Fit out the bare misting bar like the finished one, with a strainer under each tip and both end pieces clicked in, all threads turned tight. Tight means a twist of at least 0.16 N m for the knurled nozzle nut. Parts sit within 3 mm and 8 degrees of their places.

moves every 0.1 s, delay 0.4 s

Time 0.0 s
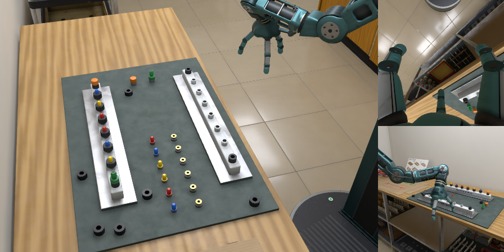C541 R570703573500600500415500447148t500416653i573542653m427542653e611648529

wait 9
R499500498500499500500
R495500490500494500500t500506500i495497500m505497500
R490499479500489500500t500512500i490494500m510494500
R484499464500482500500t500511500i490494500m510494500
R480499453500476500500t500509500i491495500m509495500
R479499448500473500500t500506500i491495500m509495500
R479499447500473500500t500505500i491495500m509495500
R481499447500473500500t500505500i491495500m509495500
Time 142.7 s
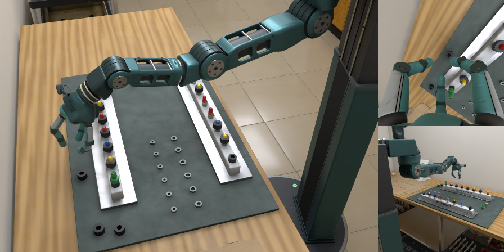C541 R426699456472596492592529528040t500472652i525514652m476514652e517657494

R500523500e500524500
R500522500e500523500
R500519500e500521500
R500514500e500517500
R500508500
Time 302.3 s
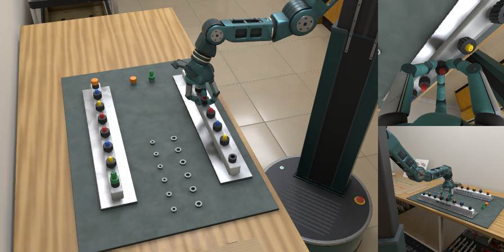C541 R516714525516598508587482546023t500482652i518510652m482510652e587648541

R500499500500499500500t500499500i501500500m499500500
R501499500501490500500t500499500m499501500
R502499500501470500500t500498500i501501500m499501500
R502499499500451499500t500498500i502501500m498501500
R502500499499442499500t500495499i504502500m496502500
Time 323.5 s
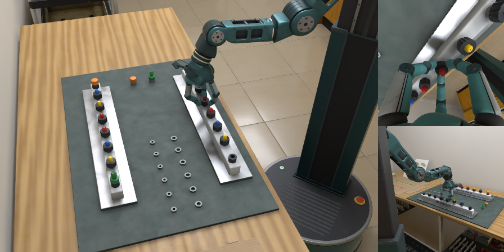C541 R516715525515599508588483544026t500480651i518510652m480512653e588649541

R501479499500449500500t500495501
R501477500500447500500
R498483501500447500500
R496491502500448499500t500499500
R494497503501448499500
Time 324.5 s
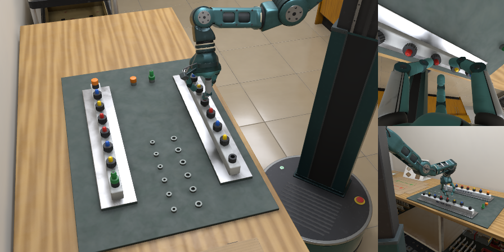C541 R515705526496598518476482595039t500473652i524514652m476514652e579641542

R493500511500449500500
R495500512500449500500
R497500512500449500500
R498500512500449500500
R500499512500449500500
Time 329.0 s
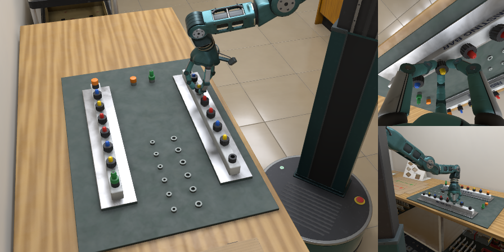C541 R513714542483598487424478439023t500482651i518510652m482510652e573634544

R497500498500559501500
R497500498499560500500
R496500499498560499500
R496500500497559499500
R496500500497559500500
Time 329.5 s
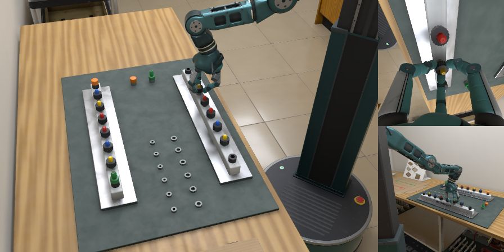C541 R513714541480597510411478539023t500482651i518510652m482510652e571633546

R497500501498559501500
R497500501499559501500
R497500501500559501500
R498500502500559500500
R499500502500559500500
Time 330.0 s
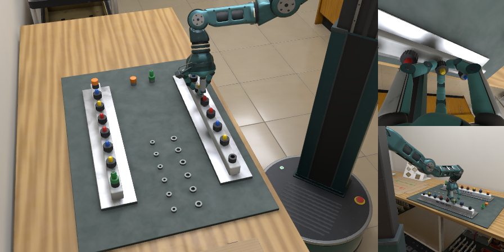C541 R513714541498598518483481597023t500482651i518510652m482510652e575637549

R499500502501556501500
R499500501501536501500
hold
hold
hold
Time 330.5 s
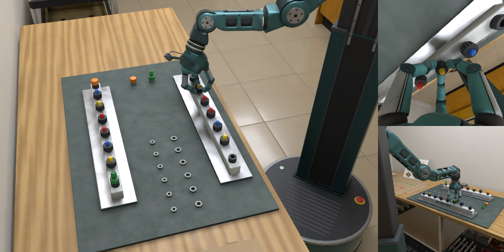C541 R512714541515598510578482560023t500482652i518510652m482510652e583645548

R500500500500501500500t500506498i491495496m509495496
R500500500500502500500t500499500i499500500m501500500
R500499500500498499500i501500500m499500500
R501500500500490499500t500498500i501501500m499501500
R501500500500470499500i501501499m499501499
R502499499500451499500t500497500i502501500m498501500
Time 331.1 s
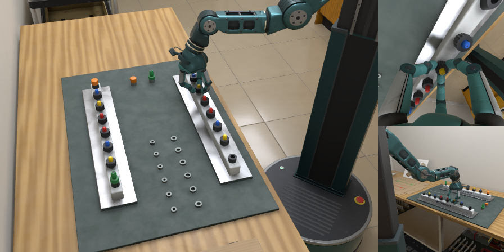C541 R512714541516599506593483532023t500482652i518510652m482511652e585647547

R502499498499441500500t500497500m498501500
R502499499499439500500i502501500
R502499499500439500500t500498500
R501499499500440500500t500498500
R501500499501440500500
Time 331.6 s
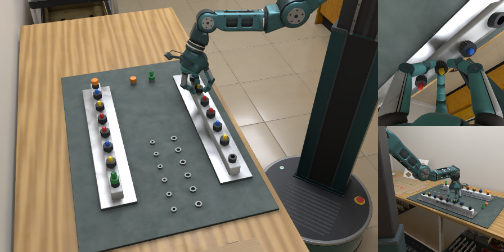C541 R512714541514598512574481565029t500478652i520512652m479512652e583645548

R501500500502440500500
R502499501503439501500
R502499501502440502500t500499500
R502500501501440501500
R501499502500440500500
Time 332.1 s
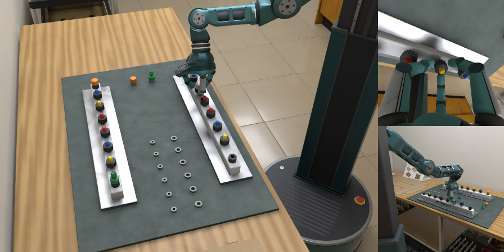C541 R513713541497598518485482597034t500475652i522513652m478513653e575638549

R500499502500440500500
R500500501500439500500
R500500501500440499500
R499500501501440499500
R498500501502440499500
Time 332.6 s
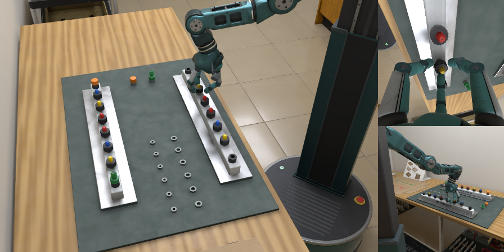C541 R513713542478597504404477518035t500474652i522513652m478513653e572633546

R499500500502439499500
R498500500503440499500
R499501499503440499500
R499500499502440500500
R499500499501439500500
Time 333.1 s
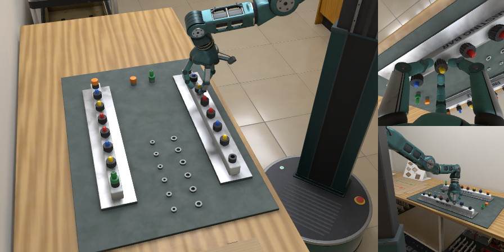C541 R513713542487598483441479422035t500474652i522513652m478513653e573634544

R499501499500439500500
R499501499500440500500
R500501499500440501500
R500501499500444501500
R500501500500464501500
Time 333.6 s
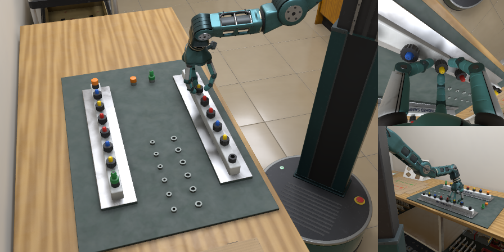C541 R512713542507598483534482408035t500474652i522513652m478513653e580642543

hold
hold
hold
R500501500500501499500t500502500i498499500m503499500
R501500500500503499500t500504500i496498500m504497500
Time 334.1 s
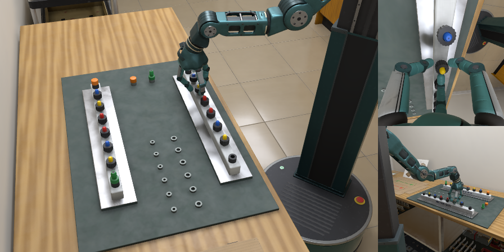C541 R512714541517599498598483487035t500474652i522513652m478513653e585647546

R501500500500504500500
R501500500500504500500t500504500i496498500m505497500
R500500500500506500500t500504500i501500500m501500500
R500500501500511500500t500504501
R501501501500529500500t500500499i498499499m503498499
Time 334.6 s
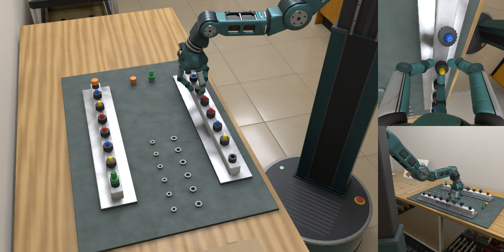C541 R512714541518598498597482487031t500476652i521512652m480512653e584646546

R501501501500548500500t500504497i491495496m511494495
R502500501500558500500t500510495i484491493m517491492
R501499502501560500500t500514494i482490491m518489490
R501499501500560500500
R501499501500560500500
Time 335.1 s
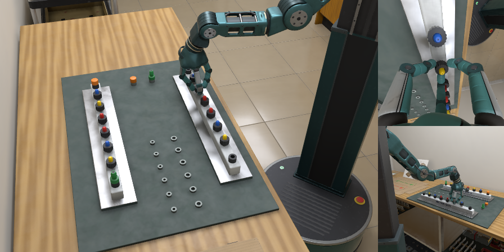C541 R512714542517598493592482464027t500479653i520512653m481511653e584646545

R502499501499560500500
R502499501497559500500
R502499500497559501500
R502499499498560501500
R502499499498559501500
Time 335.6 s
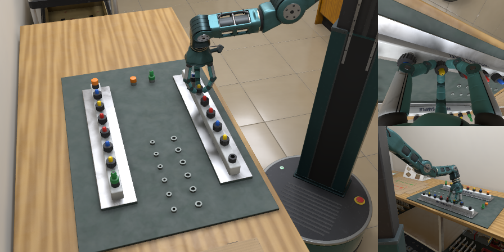C541 R513714542500598482500482402023t500480652i517510652m483510652e577640543

R502499498499560501500
R501499498500560500500
R500499498500559500500
R500499498500559500500
R499499498499559500500
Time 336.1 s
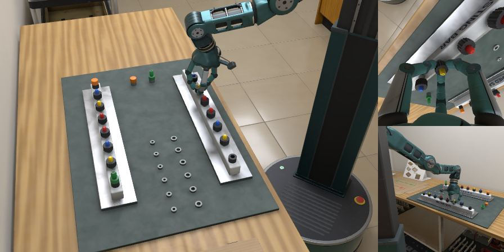C541 R513714542480597490413478455023t500480652i517510652m483510652e572633545

R499499498499560500500
R498499498498560499500
R498499499497560499500i484490491m517489490
R498499499497560499500i484490491m517489490
R498499499498559500500i484490491m517488490
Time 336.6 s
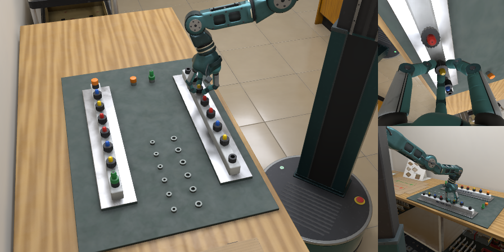C541 R513714541483598513420478557023t500480652i517510652m483510652e571633547

R498499500499559501500i484490491m517488490
R498499500500559501500i484490491m517488490
R498499500501559500500i484490491m517488490
R498500501501559500500i484490491m517488490
R498499501500556501500i484490491m517488490
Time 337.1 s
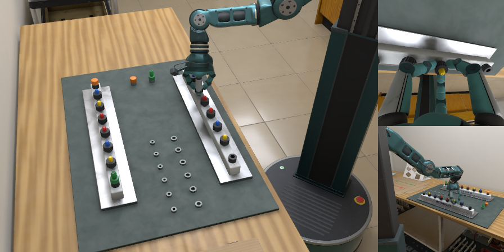C541 R513715541504598517515482597023t500480652i517510652m483510652e577639549

R499499500500536501500i484490491m517488490
R499499500i484490491m517488490
R499499500501502500500i484489491m517488490
Ri484489491m517488490
Ri484489491m517488490
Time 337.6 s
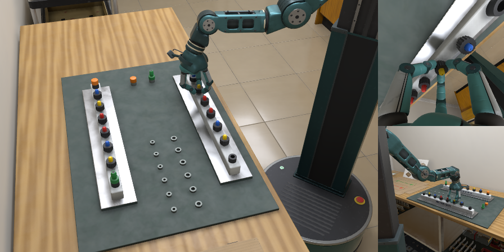C541 R512715541517598506591482537023t500480652i517510652m483510652e584646548

Rt500509496i488492494m513491493
R499499500500501500500t500503499i496497498m504497498
Rt500499500i501500500m499500500
R499499500500497500500t500499500
R500499499500490499500t500498500i501501500m499501500
R501500499501470499500t500497500i501501500m499501500
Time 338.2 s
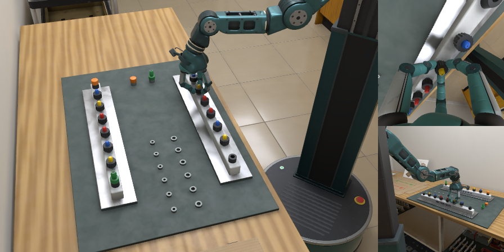C541 R512715541517598506593483532023t500480652i517510652m483510652e585647547

R502500499501450499500t500497500i502501499m498501499
R502499499500441500500i502501499
R502499500499440500500m497501500
R503500500500439499500t500499500i501501500m498501500
R502499500500439499500t500498500
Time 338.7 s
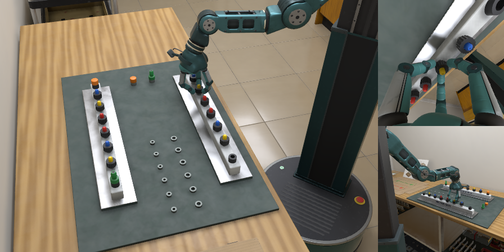C541 R512714541515598509585482549029t500478652i520512653m480511653e584646548

R501499499501439500500
R501500500502440501500t500499501i501500501
R502500500503440501500
R502499501502440502500
R502499502501440501500
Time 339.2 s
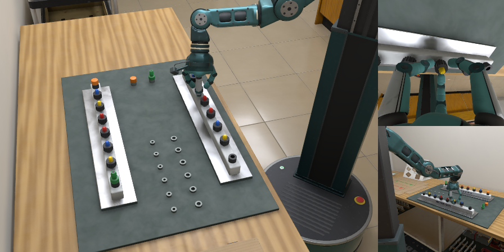C541 R513714541499598518495482598034t500475652i522513652m478513653e577639549

R501500502500439500500
R500499501500439500500
R500500501500440500500
R500500501500440499500
R499500501501440499500
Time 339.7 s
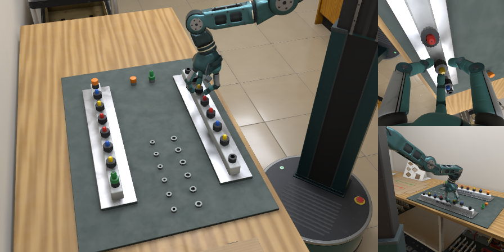C541 R513714541479597509411477539035t500474653i523513653m478513652e572634547

R498500501502440499500
R499500500502440499500
R498500500503439499500
R499501500503439499500
R499500499502440500500
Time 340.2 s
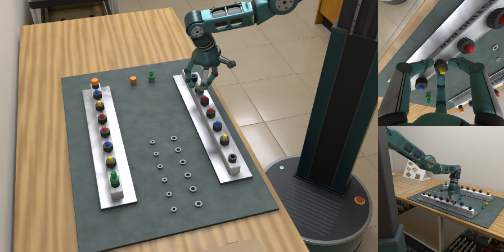C541 R513714542483598485426478437035t500474653i523513653m478513652e572633545

R499500498501440500500
R499501499500440500500
R499501499500440500500
R500501499500441501500
R500501499499445501500
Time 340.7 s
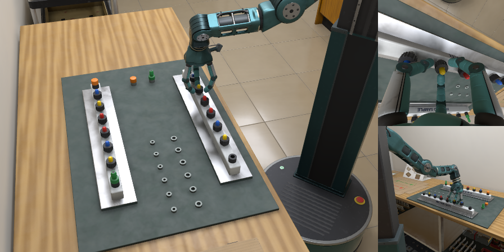C541 R512714542505598482524482405035t500474653i523513653m478513652e578640543

R500501500500464501500
R499500501500485501500
hold
hold
R501500500500502499500t500503500i498499500m502499500
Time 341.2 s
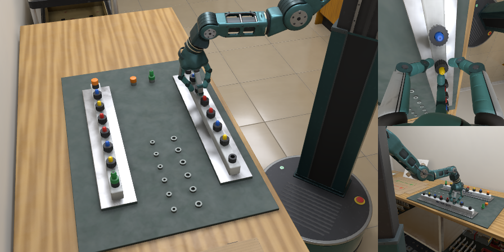C541 R512714541518598496595482476035t500474653i523513653m478513652e584646545

R501500500500503499500t500506500i495497500m504498500
R500500500500504500500m504498500
R500500500500504500500t500506500i495497500m504497500
R501500500500506500500t500506500i499499500m504497500
R501500500500512500500t500503499i496498498m503498499
